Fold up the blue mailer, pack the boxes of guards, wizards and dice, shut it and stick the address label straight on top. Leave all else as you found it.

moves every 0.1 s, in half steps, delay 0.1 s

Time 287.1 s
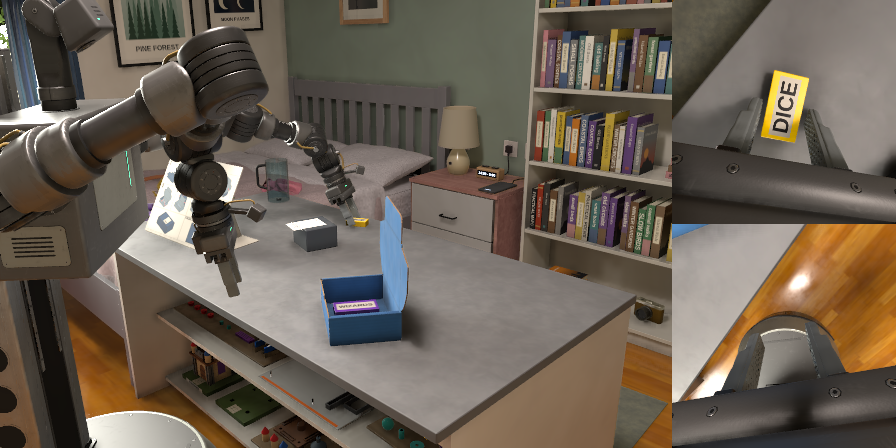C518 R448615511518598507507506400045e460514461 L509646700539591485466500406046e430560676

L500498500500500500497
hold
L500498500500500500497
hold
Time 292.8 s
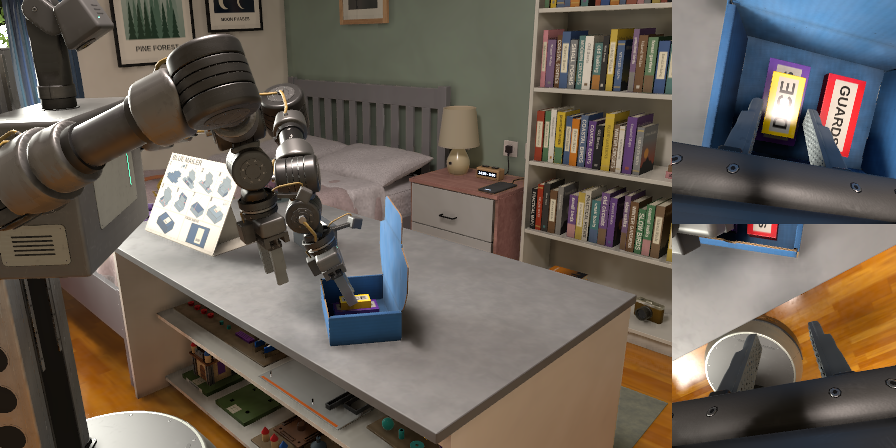C518 R469609510514599509550501413051e459516449 L502636546542591505511500401044e468545595

R588476498493448497500 L496396524502528505500
R590474499495446496500 L495402542506550511500
R587476500495446496500 L492416555509570515500
R587476500495448496500 L492430564513580514500
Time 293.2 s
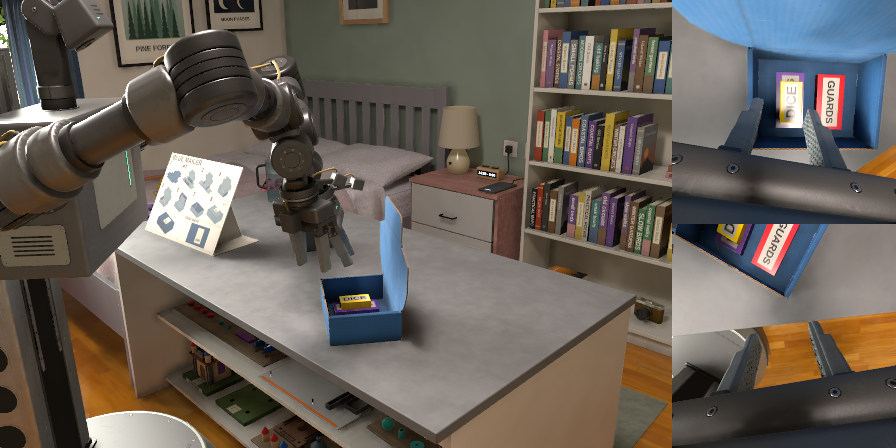C518 R487604510512599510578497437051e458515449 L502616552537593498486503401044e465530606

R585478499493448495500 L496440566514584513500
R585476499494448493500 L503450564514584513500e468458569
R584476497494450493500 L514456560517584512500
R583476498496450494500 L532458546518584508500
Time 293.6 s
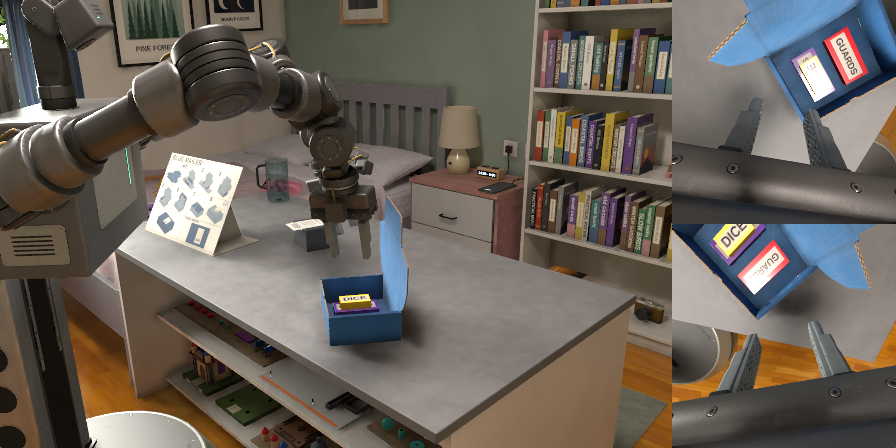C518 R504600510512599510595492468051e459513455 L501605565525596489434508425044e459521624

R583478498496450494500 L554458532519584506500
R583480498496450494500 L575458517519582502500
R579480499496454494500 L585460506517576501500
R551486498498470495500 L559474499512550498500
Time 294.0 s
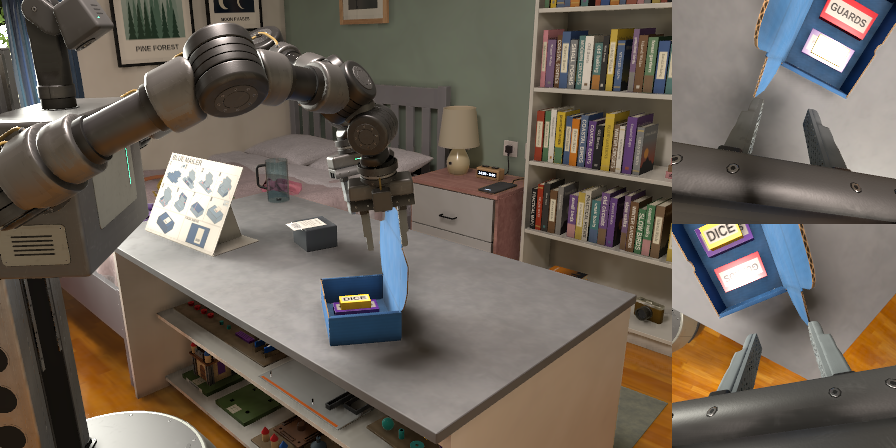C518 R521596509511599511599489502051e460513465 L513596571515598490404512473044e457514621

R522494499
R503500499501498498500 L502498501
hold
L501500503500500500500
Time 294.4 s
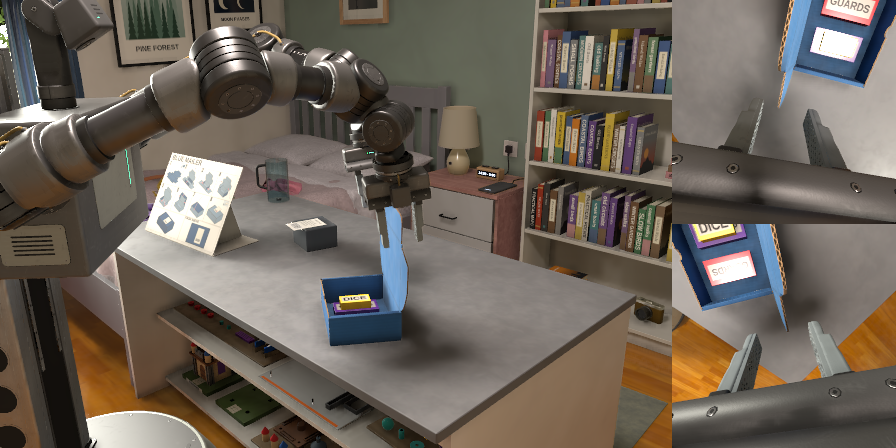C518 R526594509512599512598487511051e461514471 L518594571514599491401513489044e458513613

R500500500
hold
R499510502500500500490 L499512497500500500496
R500532504 L502532496
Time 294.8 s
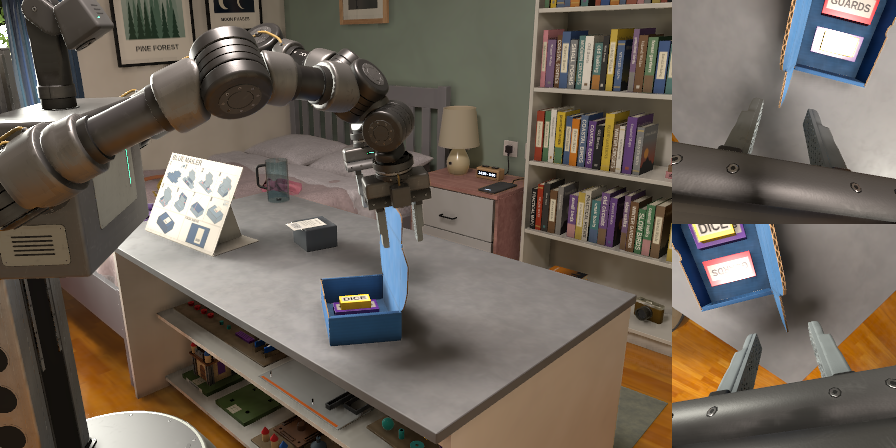C518 R526594509512599512598487511051e461514470 L518594571514599491401513489044e458513613

R502548505 L506546496
R505548504 L508548497
R505542504 L506542496
R504538506e512534503 L504540495
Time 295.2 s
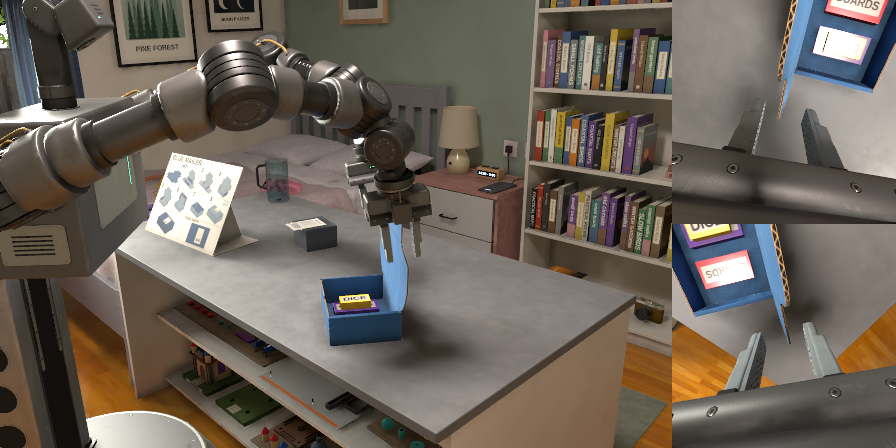C518 R526603510512599512599487511041e463519471 L519603570514599491401513489040e460517613

R503530503e511532500 L503530497
R504516502e506520501
L501502498
hold
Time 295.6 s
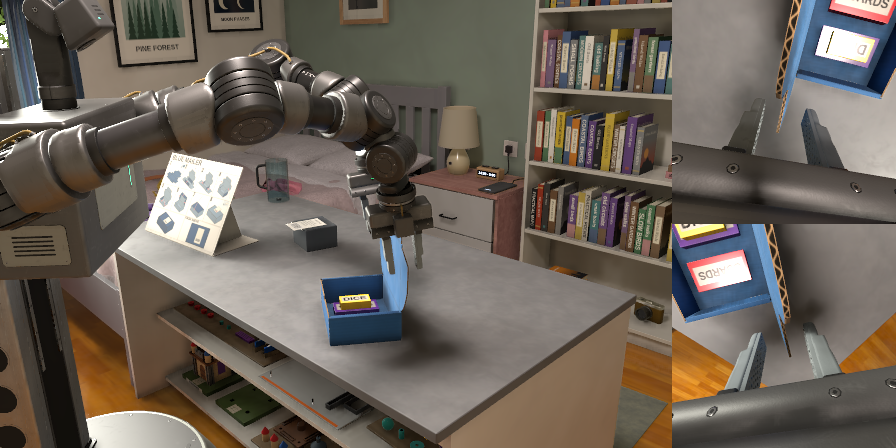C518 R527608511512599512599487511041e465524471 L520608570514599491401513489040e462522612

hold
hold
hold
R498500499500500500460 L500500500500500500460
hold
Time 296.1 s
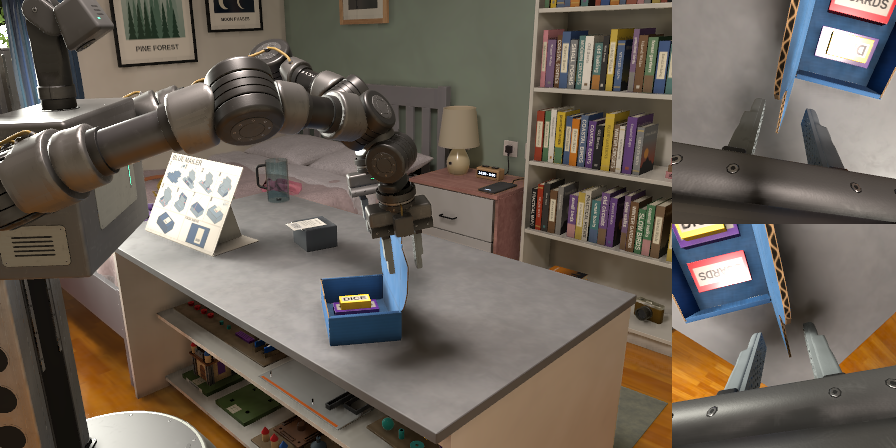C518 R527608511512599512598487511041e465524471 L520608570514599491401513489040e462522612

hold
hold
hold
hold
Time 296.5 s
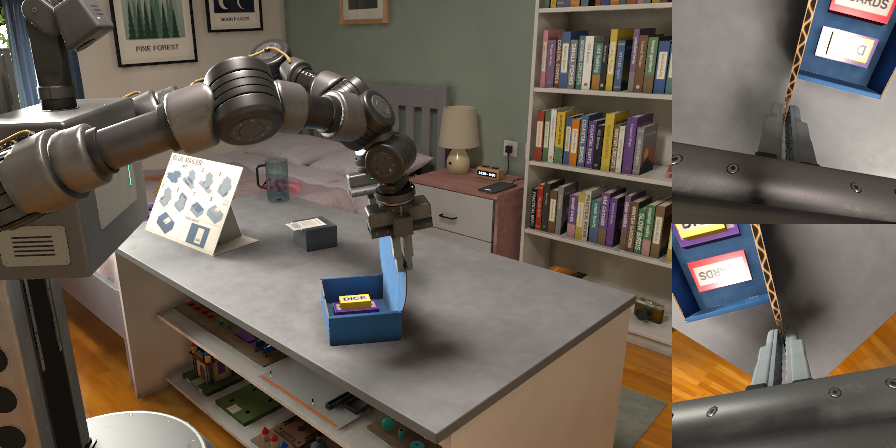C518 R527608511512599512599487511003e465524471 L520608570514599491401513489003e462522612

hold
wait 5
R499498502500506500500 L497498501500496500500
R496498500502514501500 L496498500499486502500
R491498501505528504500 L490498498498472504500
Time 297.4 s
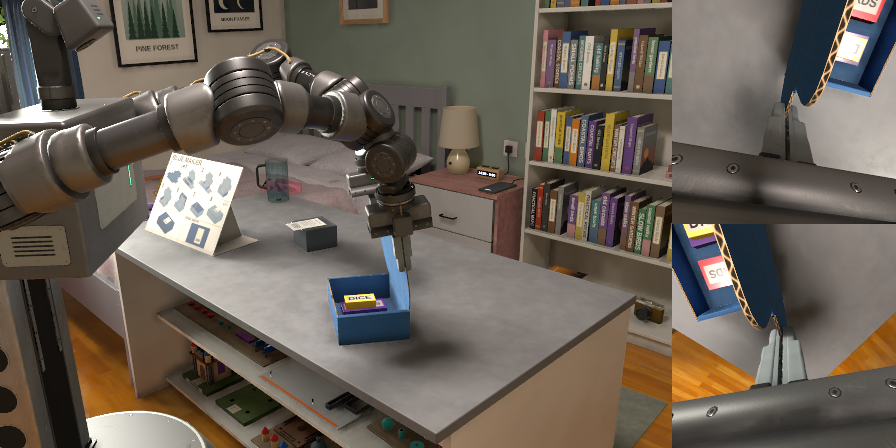C518 R527608511512599512599487509002e465524471 L520608570514599491402513487002e462522612

R487500501506542507500 L486500496498456506500
R484500502509556510500 L483500493497444507500
R482498506510564513500 L484502491496434509500
R482496507510570513500 L483502488496428509500
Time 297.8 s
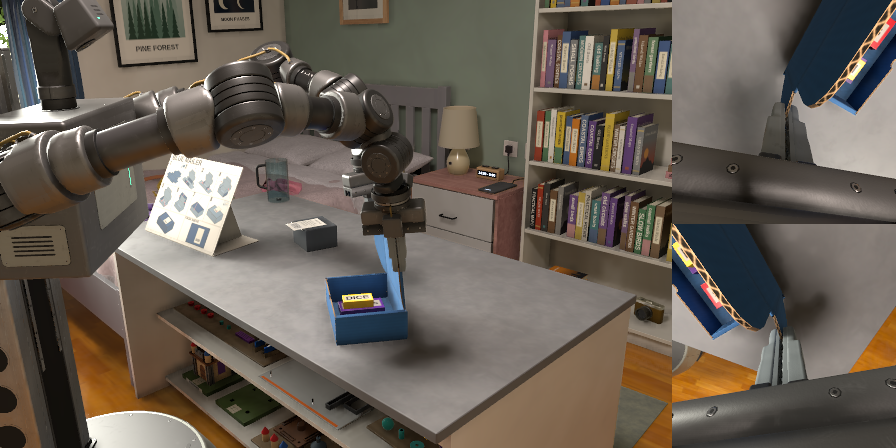C518 R524608511510599512597493478002e465526469 L517607569513599492410508457002e462523613

R482496512512574514500 L482502486499424508500
R480496516513576514500 L483502484499422508500e506508476
R481496518513576514500 L486502481499420508500e504502469
R486496518513574514500 L489502480499424508500e501494466
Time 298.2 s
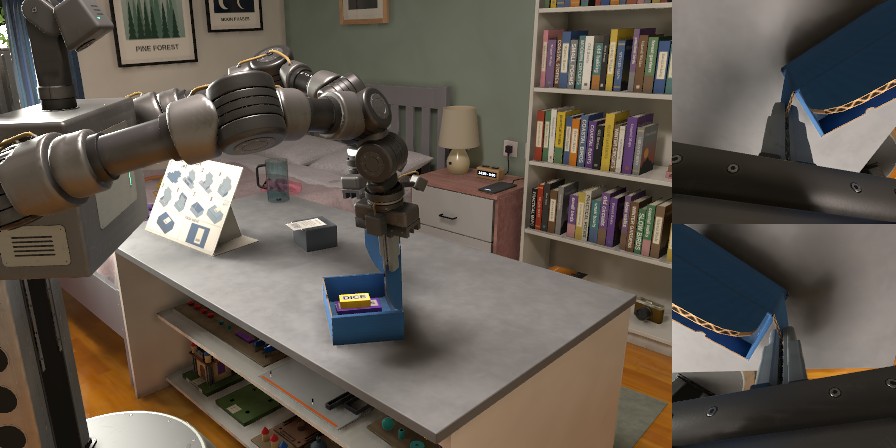C518 R520608513508599512574502433002e466528467 L514607566511599496443503418002e463525611

R489496521514572513500e501508492 L491504481499428508500e502494464
R491496520514566513500e501504494 L493504482499432506500e501496466
R494498519512562512500e500500496 L494504482499436506500e501502466
R495500517512554507500e500502485 L494504482499444502500e500496474
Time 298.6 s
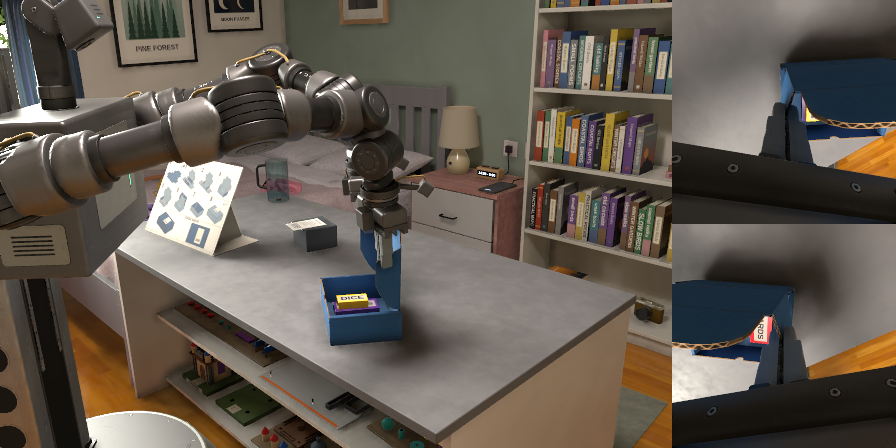C518 R518608516506599513534510407003e466530469 L513607563508600499488500401002e463523605

R489502515512546503500 L492506483498452495500e499496493
R481506509513534490500 L484510487498464484500
R472512503514522478500 L476514490499478471500
R468516499513512469500 L469516491502490464500
